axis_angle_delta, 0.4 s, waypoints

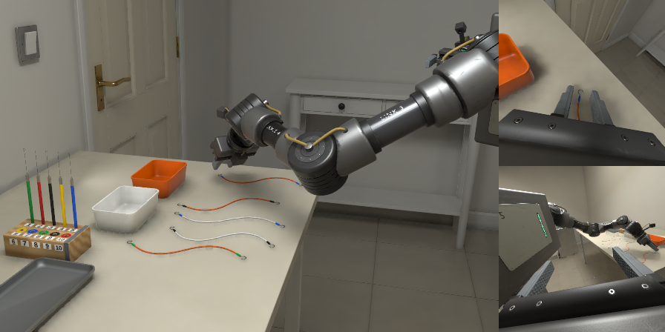R 348 -116 291, -25 97 -7, 97 25 5, 110. L 706 378 42, 69 -20 -69, -28 -96 0, 32. Camera -383 1350 533, 67 -66 -32, -70 -72 1

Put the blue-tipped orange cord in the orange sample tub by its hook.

right position: 0.0 0.0 0.0; rotation: 0.08 -0.06 -0.99 0.1
left position: 0.3 -0.1 -2.8; rotation: -0.04 -0.85 0.52 0.2
